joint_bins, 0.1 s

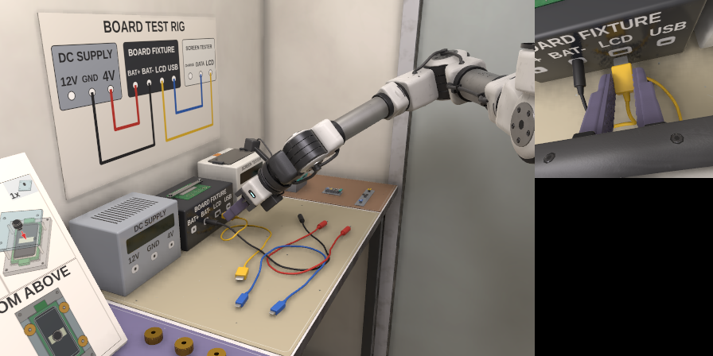R joints 53 97 -110 122 -144 52 81, 795 68 50, 70 16 -69, 22 -98 0, 19. Torso joints 642. Base. Camera 174 731 430, 59 -74 -32, -78 -62 0

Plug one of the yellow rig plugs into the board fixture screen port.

128 128 128 128 128 128 128 0 128 128 128 128
